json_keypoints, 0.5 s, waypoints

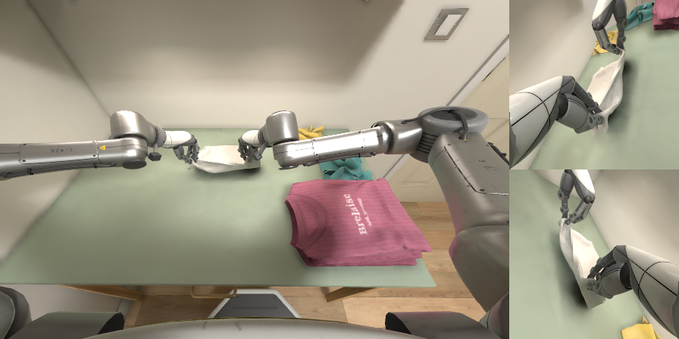R 595 17 855, 9 0 -100, 71 70 6, 0, tips 19 50 133, 26 67 135, 6 62 136, -11 59 132. L 597 237 851, 9 0 -100, -70 71 -6, 0, tips 17 -43 134, 24 -59 136, 7 -58 137, -11 -51 131. Base. Head 0 49. Camera 133 1 1327, 66 0 -75, 0 -100 0
{"right": {"points": [584.4, 17.8, 974.4, 588.3, 10.3, 854.2, 602.5, 24.3, 855.5], "thumb": [18.6, 50.4, 133.1], "index": [25.8, 67.3, 134.9], "middle": [6.5, 61.6, 135.6], "ring": [-11.3, 59.4, 131.5]}, "left": {"points": [586.3, 236.3, 970.0, 590.0, 243.6, 849.9, 604.1, 229.5, 851.2], "thumb": [17.3, -43.0, 134.0], "index": [24.1, -58.7, 136.4], "middle": [6.8, -57.9, 136.7], "ring": [-11.1, -51.2, 131.4]}, "base": [0.0, 0.0, 0.000], "head": [0.000, 0.851]}

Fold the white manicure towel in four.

{"right": {"points": [581.2, 17.3, 967.1, 582.4, 9.7, 846.9, 596.6, 23.8, 847.8], "thumb": [22.4, 80.5, 116.4], "index": [22.8, 49.8, 128.6], "middle": [5.8, 51.2, 130.7], "ring": [-11.2, 59.8, 131.7]}, "left": {"points": [582.4, 236.4, 961.6, 583.9, 243.7, 841.4, 598.0, 229.5, 842.4], "thumb": [21.4, -77.3, 116.9], "index": [20.6, -36.0, 125.8], "middle": [5.5, -43.6, 129.1], "ring": [-11.1, -51.6, 131.4]}, "base": [0.1, 0.1, 0.000], "head": [-0.003, 0.851]}
